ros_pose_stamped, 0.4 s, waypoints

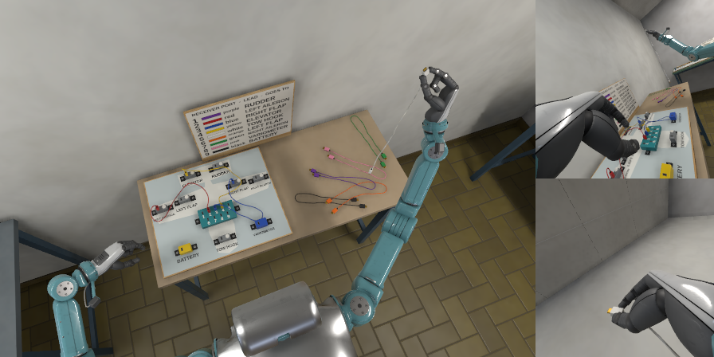R 545 -564 673, 59 56 59, 25 -82 52, 3, tips 16 34 124, 16 60 126, 7 45 63. L 469 349 282, 5 -54 -84, -60 66 -46, 16, tips 15 -25 124, 15 -68 125, 7 -44 74. Base. Camera 94 21 1356, 41 -13 -90, -33 -94 -2
right_pose: {position: {x: 0.5452, y: -0.5636, z: 0.6732}, orientation: {x: -0.338, y: -0.302, z: -0.891, w: 0.025}}
right_gripper: {position: 0.0030}
right_thumb: {thumb_x: 0.0163, thumb_y: 0.0341, thumb_z: 0.1243}
right_index: {index_x: 0.0155, index_y: 0.0595, index_z: 0.1258}
right_middle: {middle_x: 0.0070, middle_y: 0.0447, middle_z: 0.0629}
left_pose: {position: {x: 0.4691, y: 0.3494, z: 0.2819}, orientation: {x: 0.309, y: -0.908, z: 0.276, w: 0.064}}
left_gripper: {position: 0.0155}
left_thumb: {thumb_x: 0.0151, thumb_y: -0.0254, thumb_z: 0.1240}
left_index: {index_x: 0.0152, index_y: -0.0681, index_z: 0.1251}
left_middle: {middle_x: 0.0065, middle_y: -0.0438, middle_z: 0.0743}
base: {forward: 0.0000, left: 0.0000, turn_left: 0.000}

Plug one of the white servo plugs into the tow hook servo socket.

right_gripper: {position: 0.0000}
right_thumb: {thumb_x: 0.0173, thumb_y: 0.0484, thumb_z: 0.1196}
right_index: {index_x: 0.0174, index_y: 0.0450, index_z: 0.1212}
right_middle: {middle_x: 0.0069, middle_y: 0.0447, middle_z: 0.0628}
left_pose: {position: {x: 0.4691, y: 0.3494, z: 0.2818}, orientation: {x: 0.309, y: -0.908, z: 0.276, w: 0.064}}
left_thumb: {thumb_x: 0.0152, thumb_y: -0.0259, thumb_z: 0.1240}
left_index: {index_x: 0.0152, index_y: -0.0676, index_z: 0.1252}
left_middle: {middle_x: 0.0065, middle_y: -0.0435, middle_z: 0.0740}
base: {forward: 0.0000, left: 0.0001, turn_left: 0.000}
